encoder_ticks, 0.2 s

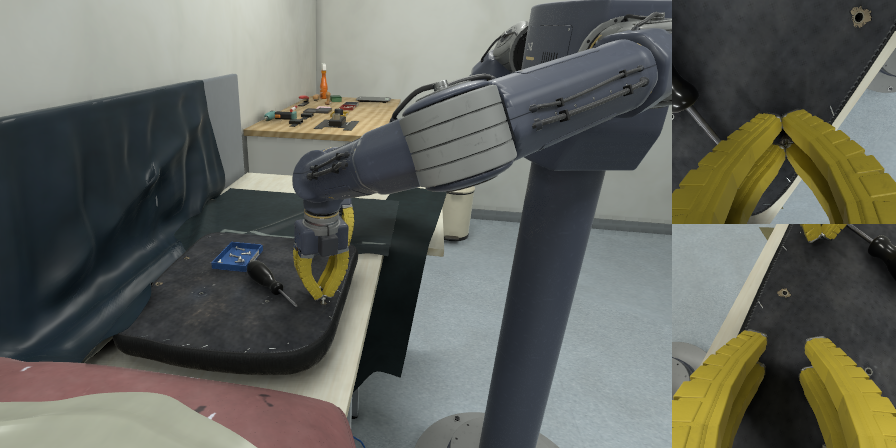R joints 36 30 -53 101 -121 71 -65, 521 3 95, 1 77 -64, 100 1 2, 31. L joints 82 38 -109 103 -124 77 -23, 551 189 90, 2 -5 -100, -94 -33 0, 0. Camera 548 957 563, -3 -92 -39, -100 3 1
2455,2384,1446,3195,671,2855,1305,31,2981,2476,803,3223,635,2924,1782,0

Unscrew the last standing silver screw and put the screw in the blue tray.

2452,2382,1445,3188,673,2855,1302,30,2936,2488,859,3218,576,2972,2102,0
